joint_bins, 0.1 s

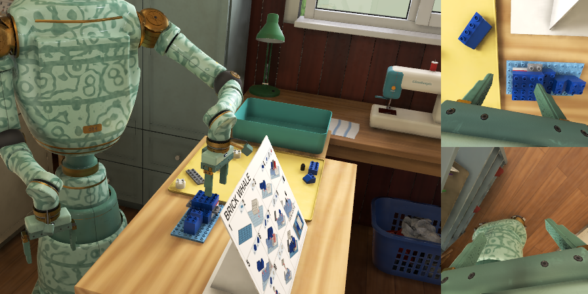R joints 3 -1 -6 95 36 -114 43, 358 -203 713, 0 0 -100, 0 -100 0, 110. L joints 56 40 -61 91 96 -111 107, 493 245 881, 2 0 -100, 47 -88 1, 77. Torso joints 368. Base. Camera 1485 -445 1579, -74 52 -43, 55 84 7

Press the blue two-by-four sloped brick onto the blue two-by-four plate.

128 128 128 128 128 128 128 255 124 134 131 134 124 132 104 179 128 128 128 128
